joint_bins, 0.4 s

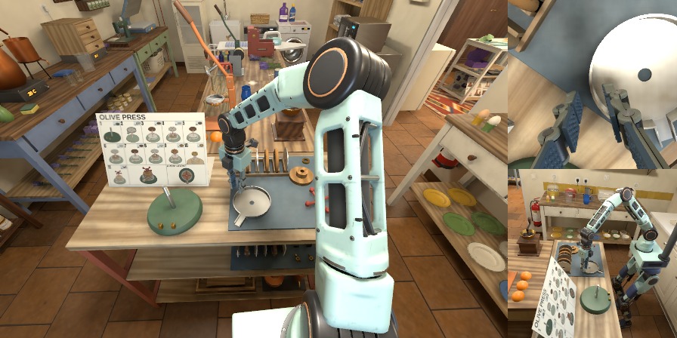R joints 11 42 38 98 -31 51 80, 523 146 65, 0 1 -100, -65 -76 -1, 28. Torso joints 396. Base. Camera 2 128 656, 71 -6 -70, -9 -100 0

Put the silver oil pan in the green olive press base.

123 136 121 130 123 118 132 52 128 128 128 128
